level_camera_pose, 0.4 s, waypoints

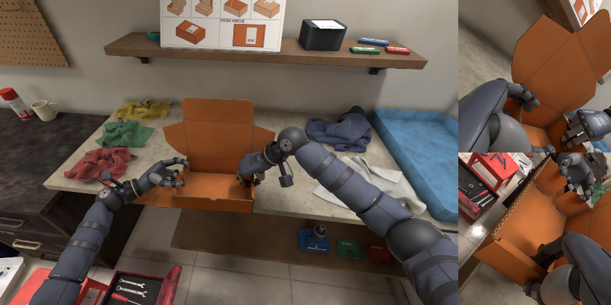R 74 528 401, 11 98 13, -99 10 11, 5, tips 14 36 124, 23 56 124, 7 57 123, -10 43 56, -22 42 51. L -149 488 409, 99 2 -12, -12 10 -99, 57, tips 18 -12 125, 24 -84 125, 8 -84 125, -10 -40 65, -21 -39 59. Base. Head 8 44. Camera 1393, 0 69 72, 100 0 0
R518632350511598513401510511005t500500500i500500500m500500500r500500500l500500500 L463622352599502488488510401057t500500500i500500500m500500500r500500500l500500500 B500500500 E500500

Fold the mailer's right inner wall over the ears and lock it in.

R518634350512598513401510511013t500496500i500505500m500504500r500500501l501500501 L463623352599502488488509401058t497501500m499501500
